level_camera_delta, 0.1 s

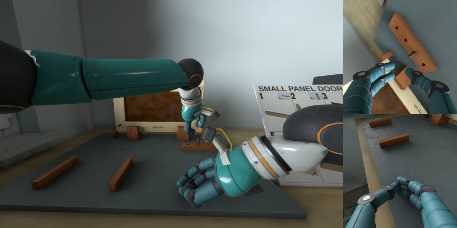R 31 201 215, -68 65 33, 43 -2 90, 0, tips 0 -7 144, 12 2 146, -12 1 143. L 96 130 432, 24 74 63, -64 61 -47, 20, tips 0 19 146, 12 -18 147, -12 -18 147. Base. Head 3 10. Camera 237, 0 18 98, 100 0 0

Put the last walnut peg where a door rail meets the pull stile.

R501516497497500498500t500501500i500500500m500502504 L507508501498513514499t500500500i500500500m500500500 B500500500 E500500
